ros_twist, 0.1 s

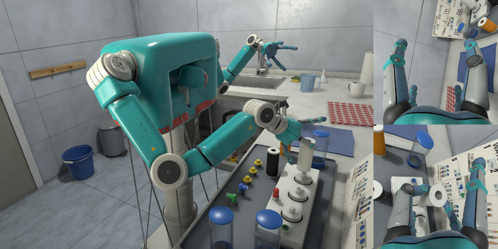R 509 35 182, 52 61 -60, 76 -65 0, 34, tips 0 -22 122, 85 0 118, 0 25 123, -77 0 121. L 299 500 361, 83 -52 -23, -56 -72 -41, 126, tips 0 73 123, 73 0 123, 0 -73 123, -73 0 123. Base. Camera 603 -714 566, -54 74 -40, 82 56 -7

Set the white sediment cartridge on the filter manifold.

right_twist: {linear: {x: 0.002, y: -0.001, z: -0.004}, angular: {x: 0.00, y: 0.00, z: 0.00}}
right_gripper: {position: 0.019}
right_thumb: {thumb_x: 0.000, thumb_y: 0.000, thumb_z: 0.000}
right_index: {index_x: 0.000, index_y: 0.000, index_z: 0.000}
right_middle: {middle_x: 0.000, middle_y: 0.000, middle_z: 0.000}
right_ring: {ring_x: 0.000, ring_y: 0.000, ring_z: 0.000}
left_twist: {linear: {x: 0.000, y: 0.000, z: 0.000}, angular: {x: 0.00, y: 0.00, z: 0.00}}
left_gripper: {position: 0.126}
left_thumb: {thumb_x: 0.000, thumb_y: 0.000, thumb_z: 0.000}
left_index: {index_x: 0.000, index_y: 0.000, index_z: 0.000}
left_middle: {middle_x: 0.000, middle_y: 0.000, middle_z: 0.000}
left_ring: {ring_x: 0.000, ring_y: 0.000, ring_z: 0.000}
cmd_vel: {linear: {x: 0.000, y: 0.000}, angular: {z: 0.00}}
